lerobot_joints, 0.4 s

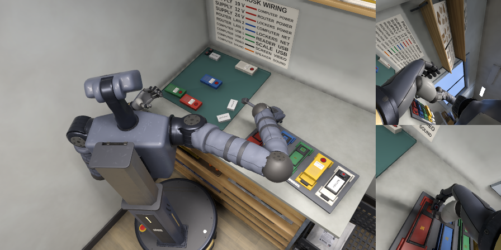R joints 74 126 -93 133 49 -52 69, 280 -543 72, 0 0 -100, 73 -68 0, 17, tips 16 30 124, 24 62 125, 6 62 125, -10 43 56, -22 42 51. L joints -7 12 -22 137 110 -45 19, 268 -23 281, -52 -77 38, -85 41 -34, 52, tips 15 -14 124, 21 -80 125, 4 -80 125, -12 -81 122, -27 -83 109. Torso joints 618. Base. Camera -494 -379 1154, 57 17 -80, 9 -99 -15
{"right_j1.pos": 73.7, "right_j2.pos": 125.7, "right_j3.pos": -93.1, "right_j4.pos": 133.3, "right_j5.pos": 49.5, "right_j6.pos": -52.5, "right_j7.pos": 68.8, "right_grip.pos": 18, "right_thumb_x.pos": 15.7, "right_thumb_y.pos": 30.2, "right_thumb_z.pos": 124.3, "right_index_x.pos": 23.8, "right_index_y.pos": 62.4, "right_index_z.pos": 124.8, "right_middle_x.pos": 6.5, "right_middle_y.pos": 62.3, "right_middle_z.pos": 124.9, "right_ring_x.pos": -10.1, "right_ring_y.pos": 43.5, "right_ring_z.pos": 55.5, "right_little_x.pos": -22.0, "right_little_y.pos": 41.8, "right_little_z.pos": 50.7, "left_j1.pos": -6.6, "left_j2.pos": 12.0, "left_j3.pos": -21.6, "left_j4.pos": 136.9, "left_j5.pos": 110.3, "left_j6.pos": -45.1, "left_j7.pos": 18.8, "left_grip.pos": 54, "left_thumb_x.pos": 15.1, "left_thumb_y.pos": -13.5, "left_thumb_z.pos": 124.1, "left_index_x.pos": 21.0, "left_index_y.pos": -80.5, "left_index_z.pos": 125.4, "left_middle_x.pos": 4.0, "left_middle_y.pos": -80.3, "left_middle_z.pos": 125.1, "left_ring_x.pos": -12.5, "left_ring_y.pos": -80.8, "left_ring_z.pos": 121.6, "left_little_x.pos": -27.4, "left_little_y.pos": -82.7, "left_little_z.pos": 109.1, "t1.pos": 617.9, "forward.pos": 0.0, "left.pos": 0.0, "turn_left.pos": 0.0}

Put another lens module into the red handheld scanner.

{"right_j1.pos": 73.9, "right_j2.pos": 124.4, "right_j3.pos": -95.8, "right_j4.pos": 132.9, "right_j5.pos": 46.2, "right_j6.pos": -52.1, "right_j7.pos": 71.6, "right_grip.pos": 2, "right_thumb_x.pos": 16.4, "right_thumb_y.pos": 45.2, "right_thumb_z.pos": 119.6, "right_index_x.pos": 22.7, "right_index_y.pos": 55.0, "right_index_z.pos": 122.6, "right_middle_x.pos": 5.6, "right_middle_y.pos": 54.7, "right_middle_z.pos": 122.1, "right_ring_x.pos": -10.2, "right_ring_y.pos": 43.7, "right_ring_z.pos": 55.3, "right_little_x.pos": -21.3, "right_little_y.pos": 41.0, "right_little_z.pos": 51.3, "left_j1.pos": -6.6, "left_j2.pos": 12.0, "left_j3.pos": -21.6, "left_j4.pos": 136.9, "left_j5.pos": 110.3, "left_j6.pos": -45.1, "left_j7.pos": 18.8, "left_grip.pos": 54, "left_thumb_x.pos": 15.2, "left_thumb_y.pos": -12.8, "left_thumb_z.pos": 124.0, "left_index_x.pos": 21.0, "left_index_y.pos": -80.4, "left_index_z.pos": 125.0, "left_middle_x.pos": 4.0, "left_middle_y.pos": -80.2, "left_middle_z.pos": 124.8, "left_ring_x.pos": -12.5, "left_ring_y.pos": -80.5, "left_ring_z.pos": 121.6, "left_little_x.pos": -28.0, "left_little_y.pos": -83.5, "left_little_z.pos": 109.7, "t1.pos": 617.9, "forward.pos": 0.0, "left.pos": 0.0, "turn_left.pos": 0.0}
